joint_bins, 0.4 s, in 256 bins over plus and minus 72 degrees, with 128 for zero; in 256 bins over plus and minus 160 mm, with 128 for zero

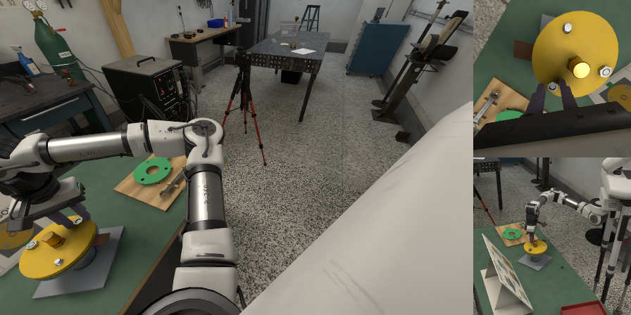R joints 36 98 -81 110 -79 96 -102, 671 157 133, 0 0 -100, 4 100 0, 29. Torso joints 677. Base. Camera 237 -49 574, 59 -43 -68, -59 -81 0

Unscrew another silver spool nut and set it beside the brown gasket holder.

129 135 123 128 133 121 215 66 128 128 128 128
